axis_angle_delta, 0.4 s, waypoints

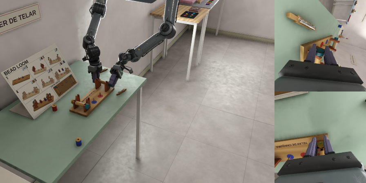R 602 -53 59, -1 -1 -100, -100 -3 1, 24. L 597 65 58, 86 2 -50, 50 1 86, 29. Base. Camera 1778 798 952, -75 -35 -57, -43 90 1

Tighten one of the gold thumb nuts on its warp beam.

right position: 0.1 0.0 0.0; rotation: 0.01 -1.00 -0.03 6.2; gripper: 3.6
left position: 0.1 0.0 0.0; rotation: -0.03 1.00 -0.01 7.8; gripper: 4.1
base: 0.0 0.0 0.0
